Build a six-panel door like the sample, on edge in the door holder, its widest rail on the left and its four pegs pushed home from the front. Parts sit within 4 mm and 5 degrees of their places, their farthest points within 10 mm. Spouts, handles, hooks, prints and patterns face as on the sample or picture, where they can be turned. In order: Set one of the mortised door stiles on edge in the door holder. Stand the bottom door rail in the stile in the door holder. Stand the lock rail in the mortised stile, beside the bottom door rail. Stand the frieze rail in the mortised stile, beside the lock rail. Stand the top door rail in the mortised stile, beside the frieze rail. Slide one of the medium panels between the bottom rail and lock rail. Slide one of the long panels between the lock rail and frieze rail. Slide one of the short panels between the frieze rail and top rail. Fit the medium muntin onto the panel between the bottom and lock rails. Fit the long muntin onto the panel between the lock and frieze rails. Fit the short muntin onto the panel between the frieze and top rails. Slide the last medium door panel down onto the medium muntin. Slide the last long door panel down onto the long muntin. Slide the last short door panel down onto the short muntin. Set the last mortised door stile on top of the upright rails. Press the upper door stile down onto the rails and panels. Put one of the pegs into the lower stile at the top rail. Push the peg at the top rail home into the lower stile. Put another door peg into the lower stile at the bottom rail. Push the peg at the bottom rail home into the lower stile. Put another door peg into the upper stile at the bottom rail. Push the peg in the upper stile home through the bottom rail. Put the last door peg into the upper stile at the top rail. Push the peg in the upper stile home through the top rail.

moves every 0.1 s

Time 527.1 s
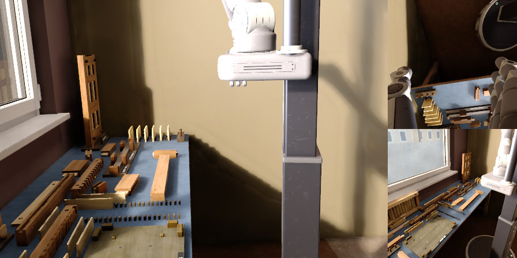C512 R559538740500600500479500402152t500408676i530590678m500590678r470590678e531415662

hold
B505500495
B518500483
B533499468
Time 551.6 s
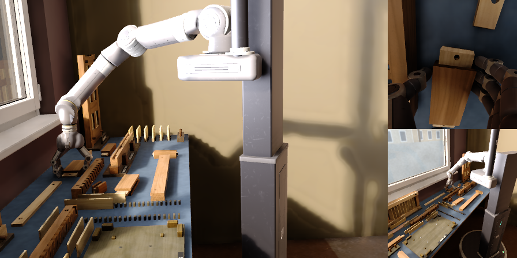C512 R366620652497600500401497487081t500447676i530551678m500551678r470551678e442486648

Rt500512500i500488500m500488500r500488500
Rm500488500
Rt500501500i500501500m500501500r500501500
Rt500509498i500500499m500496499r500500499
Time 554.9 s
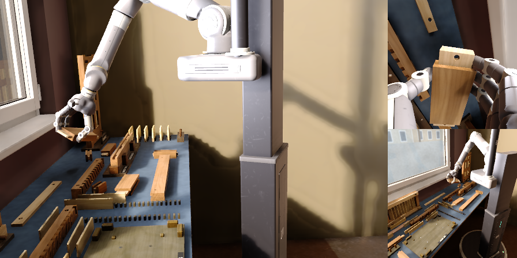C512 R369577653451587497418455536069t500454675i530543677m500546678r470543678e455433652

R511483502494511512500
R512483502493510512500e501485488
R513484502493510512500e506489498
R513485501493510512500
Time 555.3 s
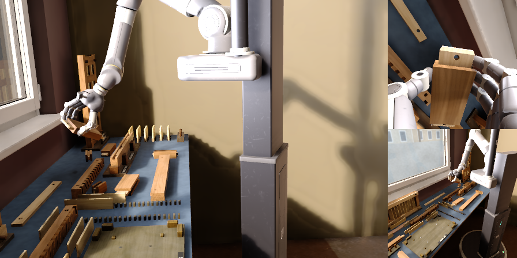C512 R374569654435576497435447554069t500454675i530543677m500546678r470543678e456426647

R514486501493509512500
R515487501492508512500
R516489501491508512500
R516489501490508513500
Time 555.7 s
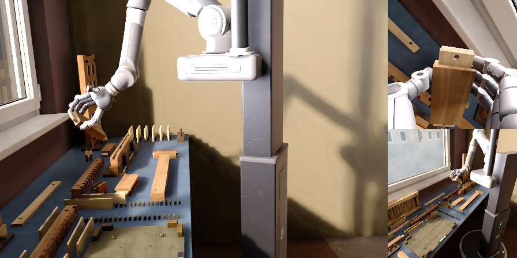C512 R380563655422563498454445569069t500454675i530543677m500546678r470543678e463425655

R517489501490507513500
R518490501490507513500
R518492501490506513500
R518492501490506513500
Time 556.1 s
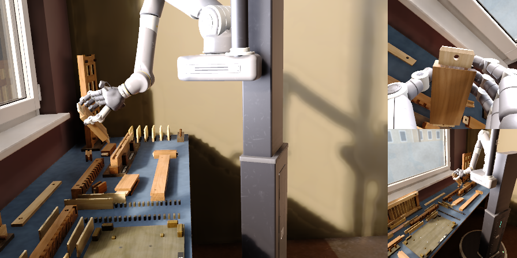C512 R388559655411546499473450582069t500454675i530543677m500546678r470543678e472431668

R519492501489506513500e524522528
R521494501489505513500
R522497501489504513500
R525499501488503513500
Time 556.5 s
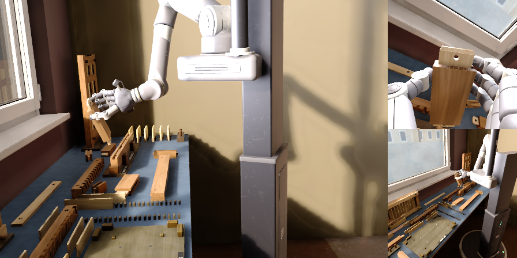C512 R397556656404528500489462592069t500454675i530543677m500546678r470543678e484443681

R526499501488503513500
R528501501488503513500
R529503501489502513500
R527505501490501512500
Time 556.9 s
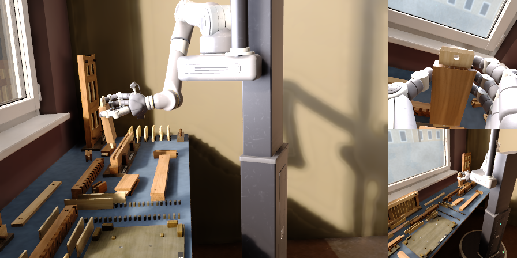C512 R409556657400509501499479598069t500454675i530543677m500546678r470543678e500460692

R522507501491501510500
R514511500494500506500
R506514499497500503500e503519502
R501509500
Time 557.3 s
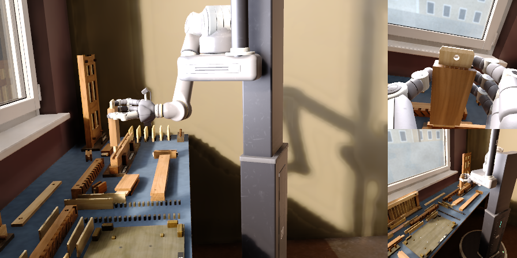C512 R416560658400500501501490599069t500454675i530543677m500546678r470543678e507472695

hold
hold
hold
R498505500500500499500
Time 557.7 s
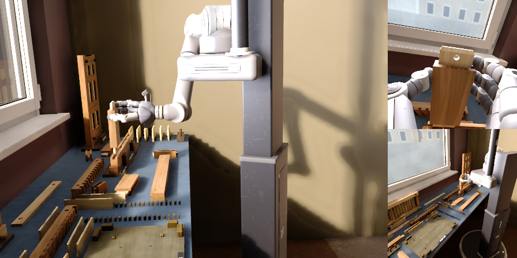C512 R416561658400499501501490599069t500454675i530543677m500546678r470543678e507473695

R497509500
R498510500500499499500
R500510500
R500512499
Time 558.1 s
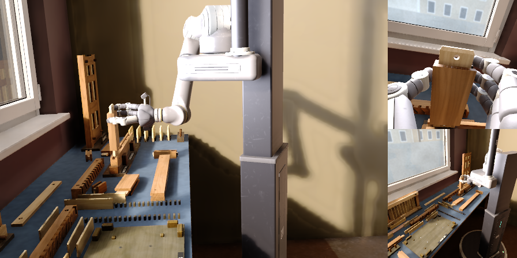C512 R415564658400500500500489599069t500454675i530543677m500546678r470543678e506476695

R501517500
R500519500
R501520500
R501520500
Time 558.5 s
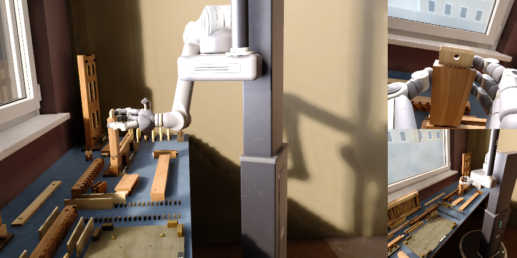C512 R415570657400500500500489599069t500454675i530543677m500546678r470543678e505482695

R500519500
R501518499m500484498
R501519499
R501516499
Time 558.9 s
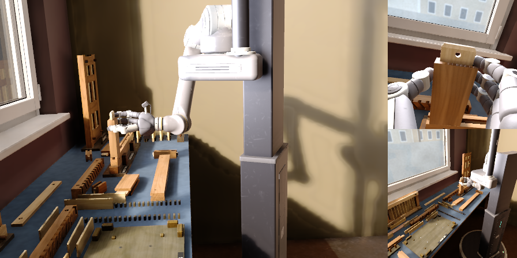C512 R415573657400498500500489599069t500455675i530545678m500547678r470544678e505485694

R502510500
R502504500e498496500
R502499501e498493500
R501498501e499494500
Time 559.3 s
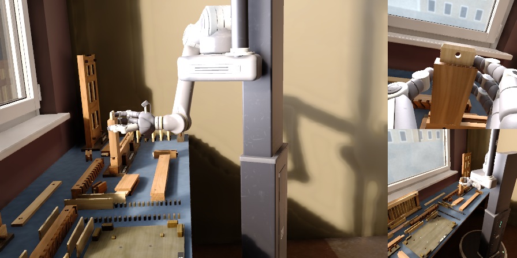C512 R415572657400500500500489599069t500455676i530544678m500547678r470544678e505483694

Re501498500
R501499500
hold
Rt500519497i500490499m500488499r500490499
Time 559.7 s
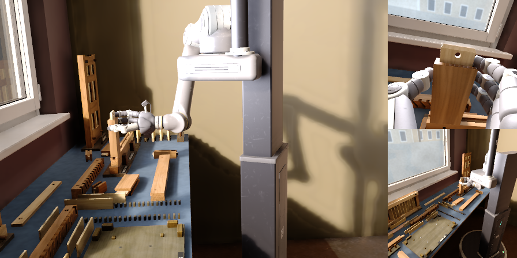C512 R415572657400500500500489599069t500455676i530544677m500547678r470544678e505483695

Rt500506499i500497500m500496500r500497500
Rt500499500i500501500m500501500r500501500
Rt500498500i500502500m500502500r500502500
Rt500497500i500503500m500504500r500504500
Rt500497500i500504500m500504500r500504500
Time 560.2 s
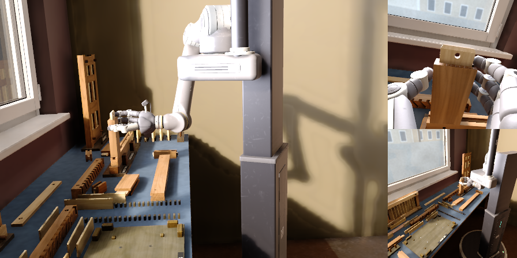C512 R415572657400501500500490599075t500452676i530547678m500550678r470547678e505483695

Rt500491500i500508500m500508500r500508500
Rt500493500i500506500m500504500r500506500
Rm500501500
hold
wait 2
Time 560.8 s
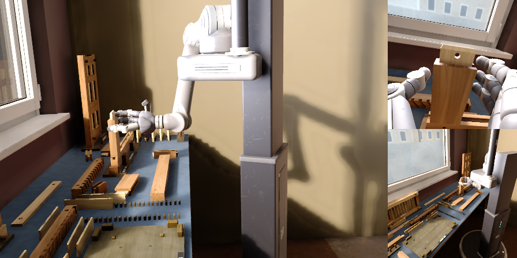C512 R415572657400501500500490599086t500445676i530553678m500554678r470553678e505482695

R501500500
R506500500
R513500499
R521500499
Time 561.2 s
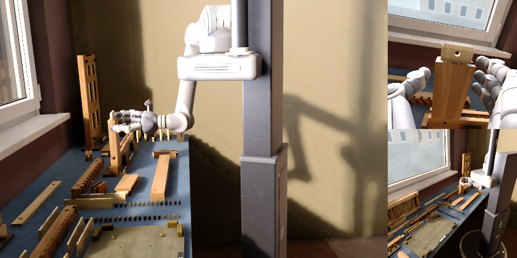C512 R419572657400501500500490599086t500445676i530553678m500554678r470553678e507482695

R525500499e512499502
R521500499
R514500499
R507500500
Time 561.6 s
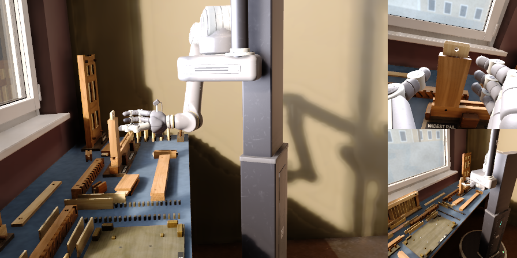C512 R428572657400501501500490599086t500445676i530553678m500554678r470553678e512482696

hold
R500500500
hold
R500499501t500502500i500498501m500497500r500497500
R503497507500502500500t500505500m500498500r500498500
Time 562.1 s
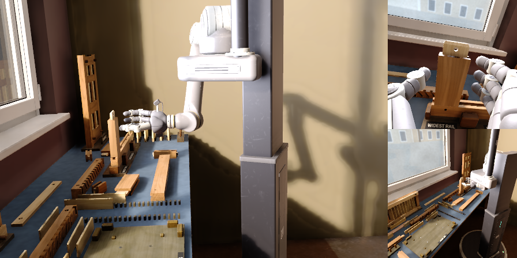C512 R428572658400501501501490599084t500445676i530552678m500553678r470552678e512482696

R505495516501504500500t500502500i500498500m500497500r500498500
R509491527501507499500t500506500i500497500m500497500r500497500
R512488536501509499500t500499500i500499500m500499500r500499500
R513488541501511497500t500499500
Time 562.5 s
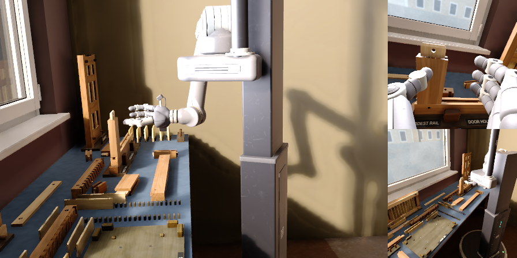C512 R432568672401502512512488599079t500449676i530550678m500550678r470550678e519476697

R513491544500513495500t500498500e514476500
R510497541498513492500t500499500e507475499
R507503535496513490500e501478498
R505508527494513489500
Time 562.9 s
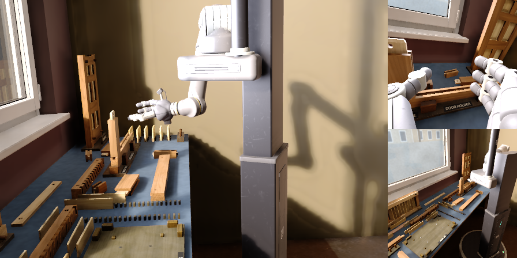C512 R436567689406516531530489595080t500447676i530550678m500551678r470550678e523465697

R504511520492512489500
R505514513491512488500
R506517508491511488500
R506518504491510488500
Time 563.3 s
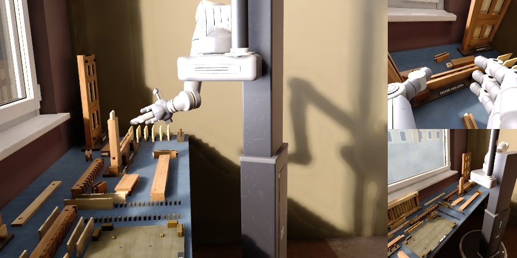C512 R438575695417537543544494590080t500447676i530550678m500551678r470550678e520459696

R506518502490510488500
R507518499490511489500
R507517496490511489500
R508517493490510488500
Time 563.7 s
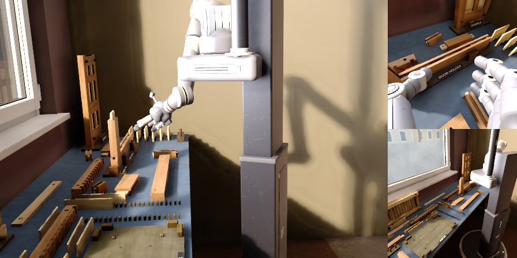C512 R442583695433557548557499582080t500447676i530550678m500551678r470550678e515455694

R508517489490510489500
R508516486489510489500e476490494
R508515484489510489500e474489493
R508514481489511489500e473491492
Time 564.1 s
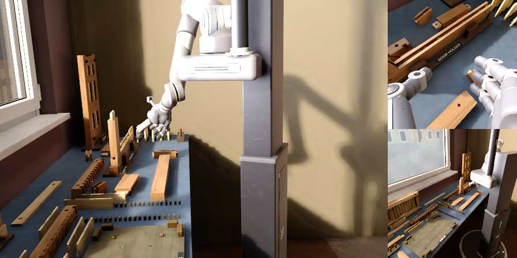C512 R446591688452574546569500572080t500448676i530550678m500551678r470550678e505451692

R507514479489511490500e472492491
R506512477489511490500e472492490
R505511475489511490500e472492489
R504510472489511491500
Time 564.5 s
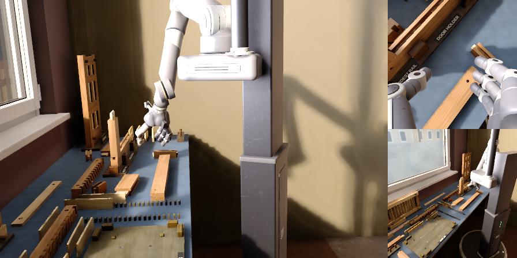C512 R450597677471587540581500559080t500447676i530550678m500551678r470550678e494448688

R502508470489512492500
R501506468489513492500
R499505465489512492500
R495505461489512493500
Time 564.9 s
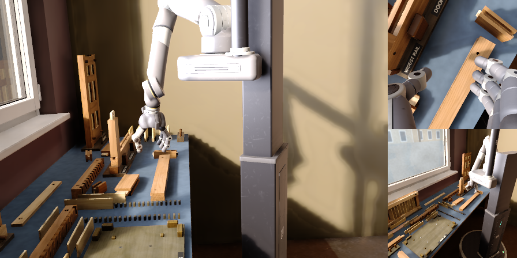C512 R451600662489595528591498542080t500447676i530550678m500551678r470550678e482445681

R492505459489513494500e475500486
R487504457489513495500e476503486
R482503455489513496500e476504486
R478502455490513497500e477506486
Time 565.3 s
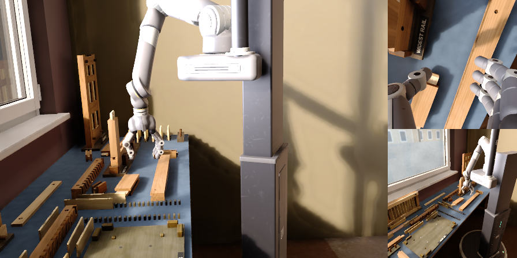C512 R445601641500599514597497523080t500447676i530550678m500551678r470550678e471446675

R476502456491512498500e479508487
R476501460492510499500e483509490
R479501465493509500500e486509491
R485501474495506500500e490507494
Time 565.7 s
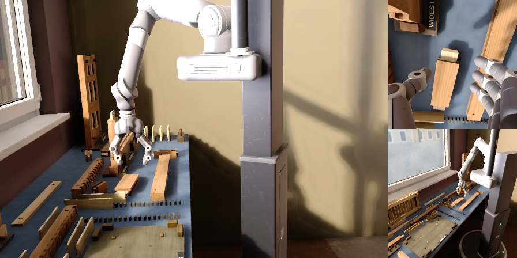C512 R436602624503600503600496508080t500447676i530550678m500551678r470550678e462450669

R490500483497504500500e495505498
R495500493498502500500e499503500
hold
hold
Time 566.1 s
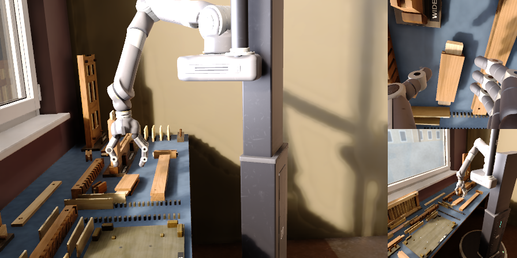C512 R434602621504600500600496506080t500447676i530550678m500551678r470550678e461451668

hold
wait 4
R500501500
hold
hold
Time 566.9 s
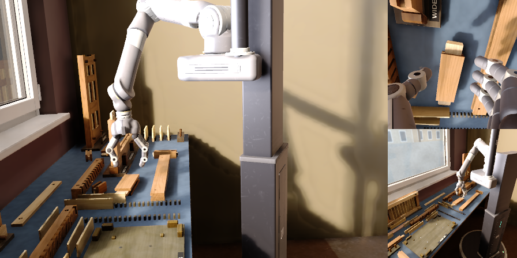C512 R434602621504600500600496506080t500447676i530550678m500551678r470550678e461452668

hold
R500508500t500505500i500495500m500495500r500495500
R500517500
R500523500500501501500t500505500i500495500r500495500
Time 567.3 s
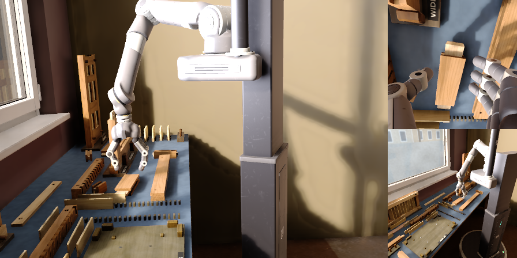C512 R434608621504600500600496506073t500451676i530546678m500547678r470547678e460455668

R500526501t500503500i500498500r500498500e495525501
R500523500t500510499i500495499m500495499r500495499e496523501
R500518501t500503500i500498500m500498500r500498500e497518500
R500514501t500499500i500499500r500499500e499514501
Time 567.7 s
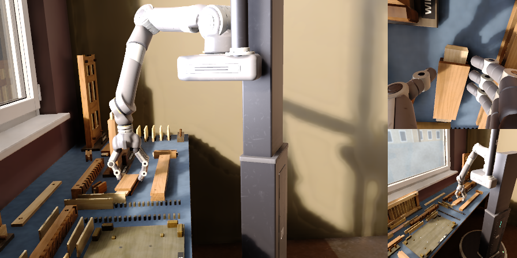C512 R434617621503600500600497505064t500456675i530543678m500544678r470543678e458464668

R500512500t500497500i500502500m500501500r500501500e498512499
R500507500i500501500r500501500e499506500
Rt500499500e499502499
hold
